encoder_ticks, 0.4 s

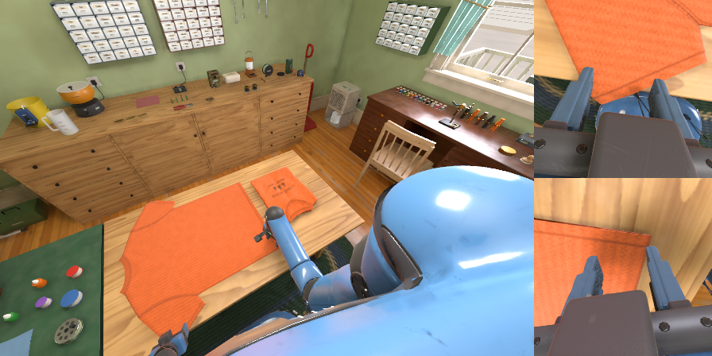R joints 6 0 86 0 -88 64, 416 -254 52, -1 0 -100, -94 -34 1, 49. L joints 9 -37 110 6 -44 -12, 279 233 52, 50 0 -87, 0 -100 0, 61. Torso joints 818. Base. Head -29 49. Camera 74 -37 946, 59 -32 -74, -48 -88 -1
2119,2053,3032,2046,1045,2772,49,2152,1627,3296,2118,1549,1907,61,818,0,0,2048,1722,2601

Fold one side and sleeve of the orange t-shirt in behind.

2118,2068,2961,2046,1103,2774,49,2158,1663,3232,2126,1576,1893,61,818,0,0,2048,1722,2602
